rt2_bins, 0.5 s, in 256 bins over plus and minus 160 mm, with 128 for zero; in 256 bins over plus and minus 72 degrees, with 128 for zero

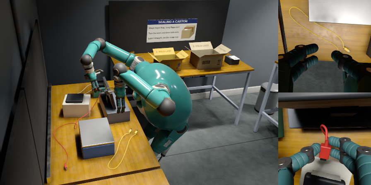R 431 -78 180, -25 -6 -97, -6 100 -5, 11, tips 0 -14 144, 12 13 146, -12 15 147. L 362 348 272, 1 1 -100, 0 -100 -1, 22, tips 0 20 145, 12 -19 146, -12 -19 146. Base. Camera 629 1534 1050, -26 -83 -48, -96 28 4

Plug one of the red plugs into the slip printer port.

0 119 54 137 128 128 128 255 128 128 128 128 128 128 128 128 128 150 40 103 128 125 123 210 128 128 128 128 128 128 128 128 128 128 128 128
